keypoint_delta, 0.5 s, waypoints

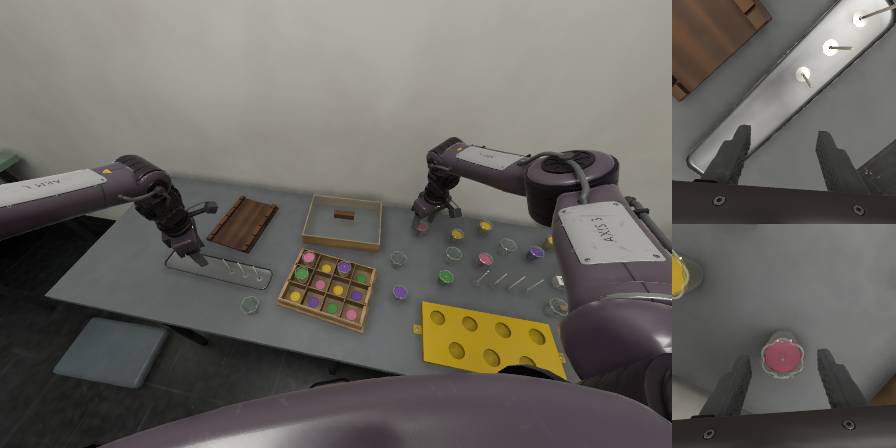R 297 649 514, 0 100 0, -89 0 -45, 58. L -382 591 359, 0 100 0, 45 0 -89, 58. Base. Head -9 52. Camera 1561, 0 79 62, 100 0 0

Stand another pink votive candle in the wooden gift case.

R502516500500500501500500501 L500500500500500500500500500 B500500500 E500500
